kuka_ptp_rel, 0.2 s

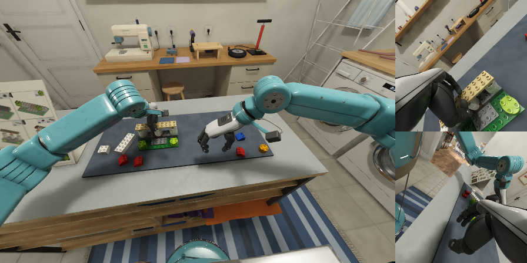R joints 91 51 -81 122 93 -58 -11, 412 -98 961, 0 0 -100, 18 98 0, 43, tips 15 18 124, 24 75 125, 6 75 125. L joints 74 29 -63 105 38 -92 61, 564 114 941, 0 1 -100, -100 1 0, 8, tips 18 -31 107, 18 -62 108, 7 -45 63. Torso joints 263. Base. Head -7 47. Camera 165 -10 1317, 68 -8 -73, -12 -99 0

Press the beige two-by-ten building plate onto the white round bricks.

R: GRIP(42.7)
L: PTP_REL {A1 -0.24, A2 0.16, A3 -0.04, A4 0.21, A5 -0.15, A6 0.10, A7 0.09}
L: GRIP(0.0)
